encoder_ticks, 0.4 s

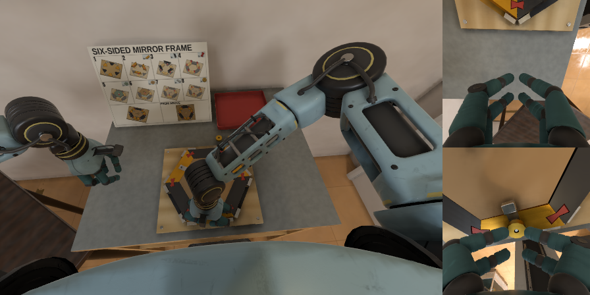R joints 95 5 -119 121 87 -57 -143, 216 27 39, -15 4 -99, -24 -97 0, 19, tips 18 -17 109, 19 18 109, -19 16 109, -19 -17 109. L joints 117 84 -124 135 -93 83 -128, 340 291 140, 0 0 -100, -100 -1 0, 7, tips 19 12 131, 19 -11 131, -19 -12 131, -19 11 131. Torso joints 752. Base. Head -5 58. Camera 121 -4 587, 53 -5 -85, -9 -100 0
3129,2104,693,3421,3039,1397,424,19,18,-17,109,19,18,109,-19,16,109,-19,-17,109,3381,2998,637,3586,990,2989,589,7,19,12,131,19,-11,131,-19,-12,131,-19,11,131,752,0,0,2048,1990,2708

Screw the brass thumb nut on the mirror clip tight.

3106,2132,697,3442,2940,1415,874,3,18,-15,107,19,15,107,-19,14,107,-19,-14,107,3381,2996,637,3585,991,2989,589,7,19,12,131,19,-12,131,-19,-12,131,-19,12,131,751,0,0,2048,1991,2708
